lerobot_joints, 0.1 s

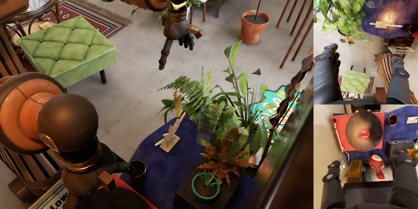R joints 51 -15 62 -10 -113 -83, 681 -99 447, 0 0 -100, 0 100 0, 126, tips 0 -75 145, 23 74 147, 0 74 147, -23 74 147. L joints 12 37 101 39 -111 97, 490 431 360, 0 0 -100, 0 -100 0, 126, tips 0 76 145, 23 -74 147, 0 -74 147, -23 -74 147. Torso joints 713. Camera 900 -189 956, -40 51 -76, 79 62 0
{"right_j1.pos": 50.7, "right_j2.pos": -14.5, "right_j3.pos": 61.9, "right_j4.pos": -9.9, "right_j5.pos": -113.2, "right_j6.pos": -82.6, "right_grip.pos": 100, "right_thumb_x.pos": 0.0, "right_thumb_y.pos": -75.3, "right_thumb_z.pos": 145.1, "right_index_x.pos": 23.0, "right_index_y.pos": 73.6, "right_index_z.pos": 146.7, "right_middle_x.pos": 0.0, "right_middle_y.pos": 73.6, "right_middle_z.pos": 146.7, "right_ring_x.pos": -23.0, "right_ring_y.pos": 73.6, "right_ring_z.pos": 146.7, "left_j1.pos": 12.2, "left_j2.pos": 36.7, "left_j3.pos": 100.7, "left_j4.pos": 38.6, "left_j5.pos": -110.7, "left_j6.pos": 96.8, "left_grip.pos": 100, "left_thumb_x.pos": 0.0, "left_thumb_y.pos": 75.7, "left_thumb_z.pos": 144.9, "left_index_x.pos": 23.0, "left_index_y.pos": -74.1, "left_index_z.pos": 146.5, "left_middle_x.pos": 0.0, "left_middle_y.pos": -74.1, "left_middle_z.pos": 146.5, "left_ring_x.pos": -23.0, "left_ring_y.pos": -74.1, "left_ring_z.pos": 146.5, "t1.pos": 713.0}

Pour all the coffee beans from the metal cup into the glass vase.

{"right_j1.pos": 51.1, "right_j2.pos": -14.5, "right_j3.pos": 62.0, "right_j4.pos": -9.9, "right_j5.pos": -113.7, "right_j6.pos": -82.6, "right_grip.pos": 100, "right_thumb_x.pos": 0.0, "right_thumb_y.pos": -75.3, "right_thumb_z.pos": 145.1, "right_index_x.pos": 23.0, "right_index_y.pos": 73.6, "right_index_z.pos": 146.8, "right_middle_x.pos": 0.0, "right_middle_y.pos": 73.6, "right_middle_z.pos": 146.8, "right_ring_x.pos": -23.0, "right_ring_y.pos": 73.6, "right_ring_z.pos": 146.8, "left_j1.pos": 12.4, "left_j2.pos": 37.1, "left_j3.pos": 101.0, "left_j4.pos": 39.1, "left_j5.pos": -111.1, "left_j6.pos": 97.1, "left_grip.pos": 100, "left_thumb_x.pos": 0.0, "left_thumb_y.pos": 75.7, "left_thumb_z.pos": 144.9, "left_index_x.pos": 23.0, "left_index_y.pos": -74.1, "left_index_z.pos": 146.5, "left_middle_x.pos": 0.0, "left_middle_y.pos": -74.1, "left_middle_z.pos": 146.5, "left_ring_x.pos": -23.0, "left_ring_y.pos": -74.1, "left_ring_z.pos": 146.5, "t1.pos": 688.8}
